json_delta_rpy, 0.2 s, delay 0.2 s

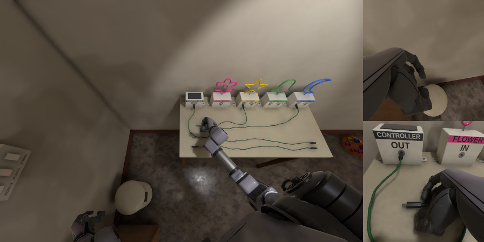R 439 -353 -2, 38 30 -87, 55 -84 -5, 10, tips 16 29 108, 22 64 110, 5 43 74, -11 40 66, -27 38 60. L 332 324 138, 31 -33 -89, -40 -90 20, 10, tips 15 -29 108, 22 -64 109, 5 -44 74, -11 -40 66, -27 -37 59. Base. Head -34 64. Camera 211 -35 832, 36 -24 -90, -56 -83 0

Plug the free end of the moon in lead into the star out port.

{"right": {"grip": 0.07, "thumb": {"thumb_x": 0.4, "thumb_y": 2.9, "thumb_z": -0.7}, "index": {"index_x": -0.1, "index_y": -2.9, "index_z": 0.0}}}
